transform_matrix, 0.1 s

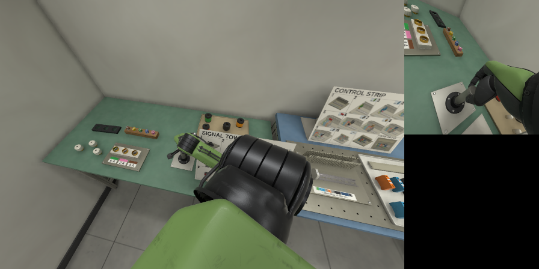R 403 -274 123, 0 0 -100, 90 -44 0, 9, tips 13 30 125, 18 63 125, 7 45 70, -10 42 62. Base. Head -52 54. Camera 95 -59 753, 36 -46 -81, -79 -61 0
matrix: 0.442 0.897 0.001 0.403 0.897 -0.442 0.001 -0.274 0.001 0.000 -1.000 0.123; gripper: 0.009; thumb: 0.013 0.030 0.125; index: 0.018 0.063 0.125; middle: 0.007 0.045 0.070; ring: -0.010 0.042 0.062
base: 0.000 0.000 0.000
head: -0.909 0.942

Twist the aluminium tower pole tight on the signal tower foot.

matrix: 0.443 0.897 0.000 0.402 0.897 -0.443 0.001 -0.274 0.001 -0.001 -1.000 0.123; gripper: 0.000; thumb: 0.016 0.030 0.124; index: 0.015 0.065 0.125; middle: 0.007 0.045 0.069
head: -0.906 0.942
